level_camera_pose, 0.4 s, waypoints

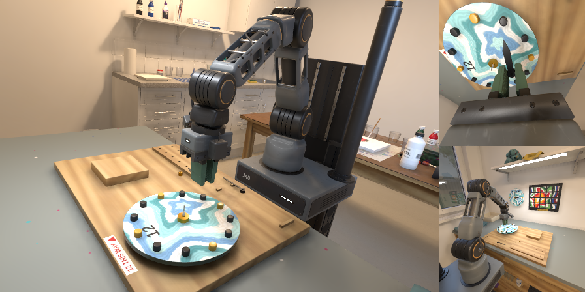R -2 265 542, 1 100 0, 77 0 63, 15. Base. Camera 393, 4 33 94, 99 -12 0
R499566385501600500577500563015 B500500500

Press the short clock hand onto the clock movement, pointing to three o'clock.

R492570374500600500578500563000
